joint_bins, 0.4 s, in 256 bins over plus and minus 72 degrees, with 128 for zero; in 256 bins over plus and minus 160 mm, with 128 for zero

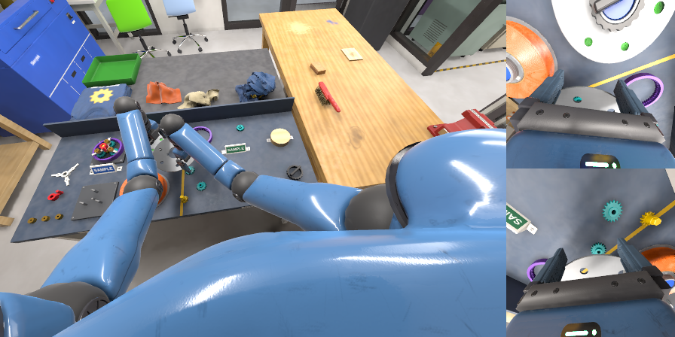R joints -36 41 68 0 -111 -12, 544 121 117, -2 -2 -100, -75 66 0, 94. L joints 5 45 62 0 -106 -137, 679 273 121, 2 1 -100, 75 -66 1, 94. Torso joints 695. Base. Camera 93 -18 763, 46 -14 -88, -29 -96 0

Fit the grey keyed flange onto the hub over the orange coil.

128 128 128 128 128 128 255 128 128 128 128 128 128 255 128 121 141 131
